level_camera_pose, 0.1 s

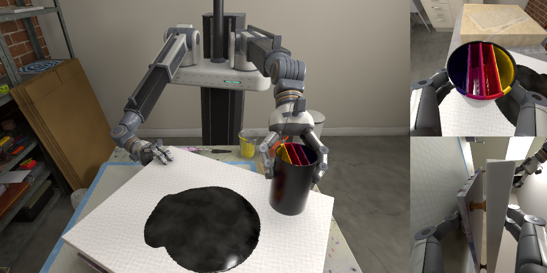R -131 494 603, 75 11 -65, 8 -99 -6, 55, tips 0 -34 145, 12 39 147, -12 39 146. L 170 326 379, -9 58 -81, -99 1 12, 70, tips 0 47 145, 12 -40 147, -12 -42 147. Camera 1463, -1 53 85, 100 2 0
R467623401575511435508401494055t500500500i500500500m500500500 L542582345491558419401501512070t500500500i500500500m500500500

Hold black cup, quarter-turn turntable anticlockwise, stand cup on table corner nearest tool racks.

R467624401575511435508401493052t500501501i500499500m500499500 L541581346490558419401501513055t500483499i500514499m500514499
